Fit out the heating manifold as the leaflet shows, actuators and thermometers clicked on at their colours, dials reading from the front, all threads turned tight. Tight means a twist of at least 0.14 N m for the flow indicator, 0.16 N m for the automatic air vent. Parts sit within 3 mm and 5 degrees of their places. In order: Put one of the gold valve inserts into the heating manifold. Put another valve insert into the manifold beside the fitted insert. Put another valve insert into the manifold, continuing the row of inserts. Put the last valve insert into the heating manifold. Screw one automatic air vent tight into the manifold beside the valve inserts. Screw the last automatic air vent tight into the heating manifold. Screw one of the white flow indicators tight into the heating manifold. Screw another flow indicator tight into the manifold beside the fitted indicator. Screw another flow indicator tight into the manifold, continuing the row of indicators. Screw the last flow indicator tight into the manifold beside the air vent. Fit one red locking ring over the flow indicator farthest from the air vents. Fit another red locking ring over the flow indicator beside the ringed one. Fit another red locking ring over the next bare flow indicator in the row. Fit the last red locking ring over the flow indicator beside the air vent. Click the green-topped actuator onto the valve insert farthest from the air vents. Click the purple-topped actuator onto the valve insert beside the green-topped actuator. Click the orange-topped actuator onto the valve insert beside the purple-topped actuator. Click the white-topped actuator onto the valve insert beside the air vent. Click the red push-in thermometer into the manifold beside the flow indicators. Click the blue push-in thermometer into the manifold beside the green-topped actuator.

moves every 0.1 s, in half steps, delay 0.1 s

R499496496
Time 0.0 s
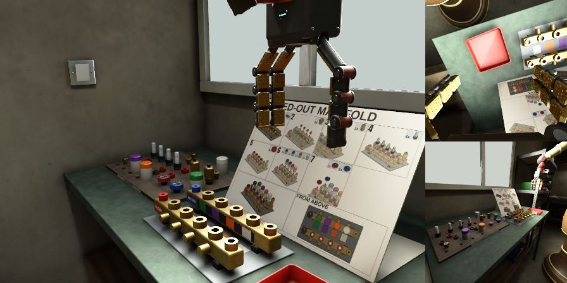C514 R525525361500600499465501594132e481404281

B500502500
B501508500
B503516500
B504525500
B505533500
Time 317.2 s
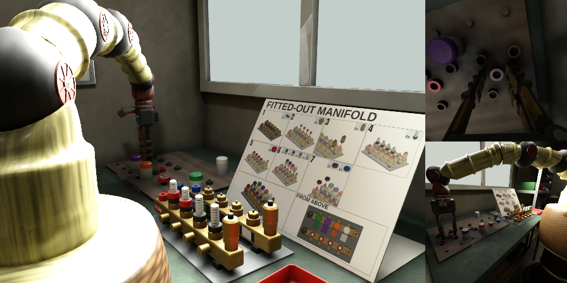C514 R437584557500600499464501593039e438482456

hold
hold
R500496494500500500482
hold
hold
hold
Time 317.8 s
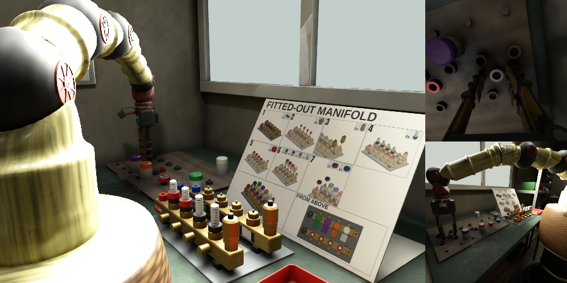C514 R437584557500600499464501593038e438483456

hold
hold
hold
hold
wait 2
R499482496
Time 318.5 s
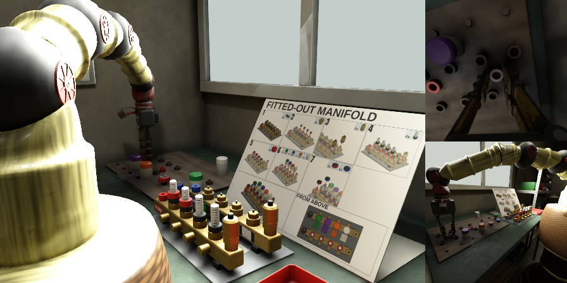C514 R437584557500600499464501593024e438483456

R499464493
R501436484
R508422469
R517426446
R524442425
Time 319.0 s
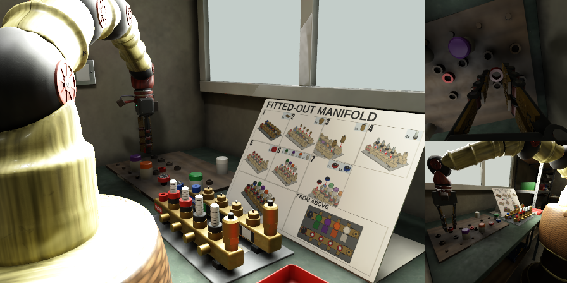C514 R438572553500600500464500593024e439472453

R530452411
R535460397
R539468384
R542474375
R542478373
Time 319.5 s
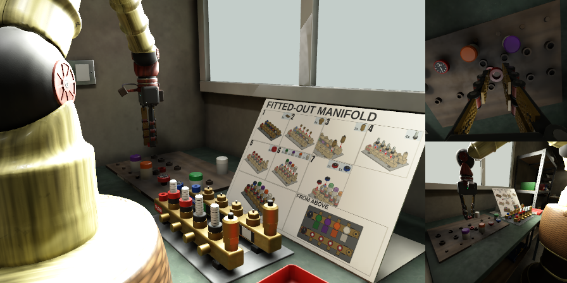C514 R447562527500600500464500593024e443443436

R544482371
R542482373497502500500
R544482374
R544482371
R544482371
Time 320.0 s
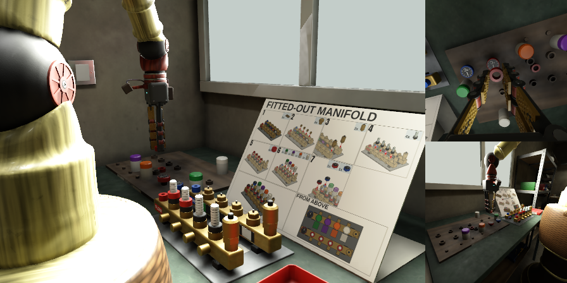C514 R459558494500600500465500594024e448423414

R545482373
R545484373
R545484373
R544482374499502499500
R544482371
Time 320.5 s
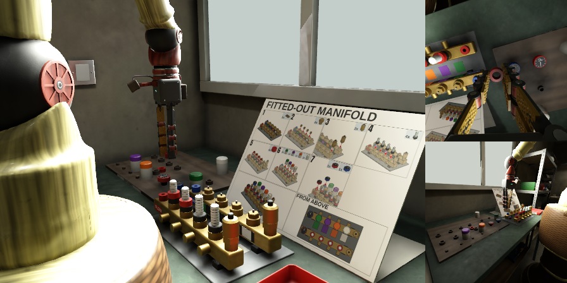C514 R470554461499600500465500594024e451411391

R544482371
R545484373
R546486374e494478429
R545492375e491482438
R541498385
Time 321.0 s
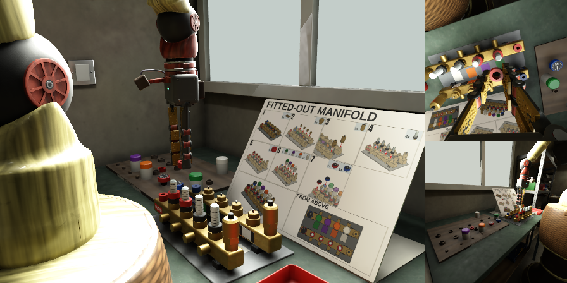C514 R482550428499600501466499594024e450404367

R534508401
R525516426
R518522450
R511520475
R504514487
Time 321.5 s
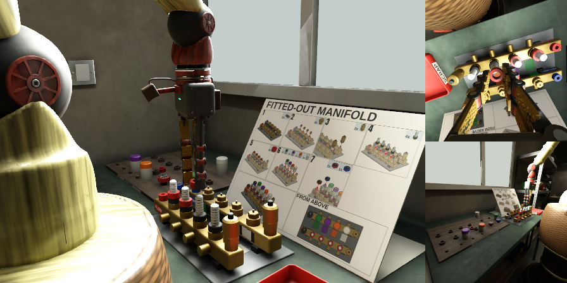C514 R489555407499600500466500594024e449402358

R501506496
hold
R500496497
hold
hold
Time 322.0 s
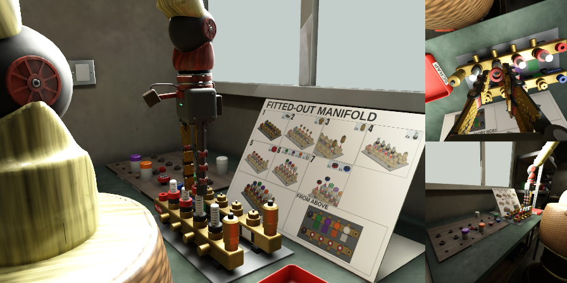C514 R489556407500600499466500594024e450403359

hold
R500498500
hold
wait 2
R497500497
R497504497
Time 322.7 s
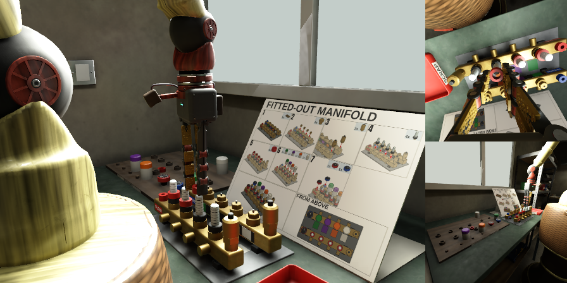C514 R490556407500600499466500594024e450403359

R499510499
R499512499
R499516499
R499520496
R499534496
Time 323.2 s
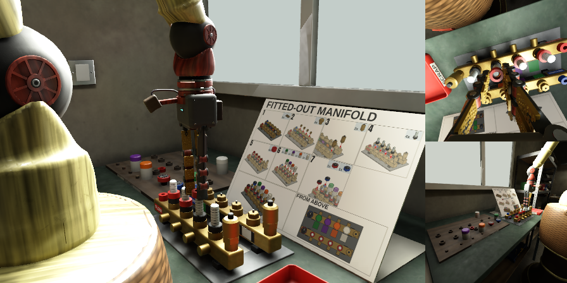C514 R489559407500600499466501594025e452404361

R499540499
R499528499
R499520499
hold
hold
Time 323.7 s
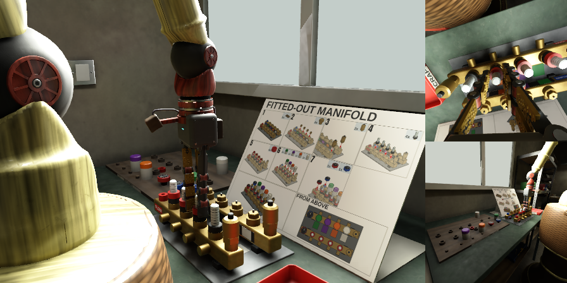C514 R489568407500600499466500594024e457407367

R500498497
hold
R497498497500500500511
hold
hold
